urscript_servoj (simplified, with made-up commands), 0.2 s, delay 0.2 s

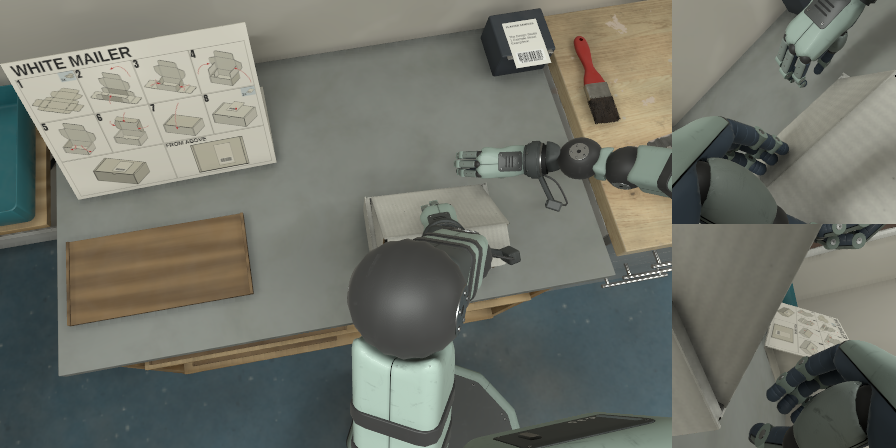R joints 98 29 31 83 -29 -15 -112, 577 -77 96, 45 31 -84, -1 94 34, 19, tips 12 24 105, 18 55 105, 3 55 105, -11 55 102. L joints 140 -3 33 124 20 11 21, 430 22 171, -16 -16 -97, -98 8 15, 71, tips 13 0 106, 18 -82 106, 3 -84 105, -10 -83 102. Torso joints 830. Base. Camera 226 249 1006, 30 -6 -95, -20 -98 -1
right: servoj([1.7182, 0.5126, 0.5376, 1.4507, -0.5068, -0.2576, -1.9487])
right: rq_move(195)
right: set_thumb([0.012, 0.024, 0.105])
right: set_index([0.018, 0.055, 0.105])
right: set_middle([0.003, 0.055, 0.105])
right: set_ring([-0.011, 0.055, 0.102])
left: servoj([2.4447, -0.0454, 0.5804, 2.1654, 0.3528, 0.1910, 0.3582])
left: rq_move(31)
left: set_thumb([0.013, 0.000, 0.106])
left: set_index([0.018, -0.082, 0.106])
left: set_middle([0.003, -0.084, 0.105])
left: set_ring([-0.010, -0.083, 0.102])
set_torso([0.830])
set_base([0.000, 0.000, 0.0000])

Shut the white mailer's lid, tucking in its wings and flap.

right: servoj([1.6129, 0.4754, 0.5808, 1.4336, -0.5036, -0.1917, -2.0027])
right: set_thumb([0.013, 0.024, 0.105])
right: set_index([0.018, 0.056, 0.106])
left: servoj([2.2890, -0.1695, 0.5222, 2.1844, 0.4063, 0.6114, 0.4366])
left: rq_move(55)
left: set_thumb([0.013, 0.003, 0.105])
left: set_index([0.018, -0.083, 0.107])
left: set_middle([0.003, -0.083, 0.105])
set_base([0.000, 0.000, -0.0004])
